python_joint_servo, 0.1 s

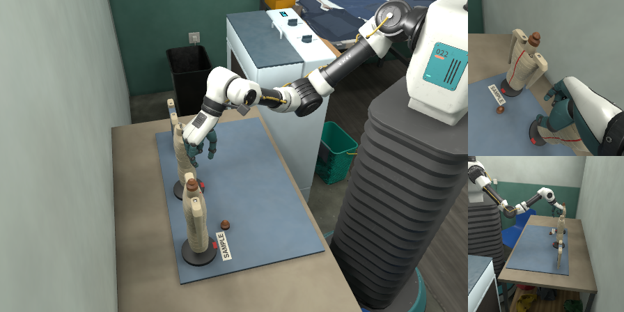R joints 32 26 90 27 -86 6, 569 -387 237, 0 7 -100, 100 -8 -1, 21, tips 15 22 124, 15 72 126, 7 43 74, -10 40 66, -21 39 60. Torso joints 457. Base. Camera 1062 234 979, -52 -52 -68, -71 70 0
arm.servo_j([0.559, 0.462, 1.577, 0.464, -1.493, 0.108])
arm.gripper.move(0.021)
arm.move_thumb(0.015, 0.022, 0.124)
arm.move_index(0.015, 0.072, 0.126)
arm.move_middle(0.007, 0.043, 0.074)
arm.move_ring(-0.010, 0.040, 0.066)
arm.move_little(-0.021, 0.039, 0.060)
torso.move(0.457)
base.move(0.000, 0.000, 0.000)

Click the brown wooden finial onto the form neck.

arm.servo_j([0.488, 0.323, 1.576, 0.220, -1.426, 0.223])
arm.move_thumb(0.015, 0.021, 0.124)
arm.move_middle(0.007, 0.044, 0.074)
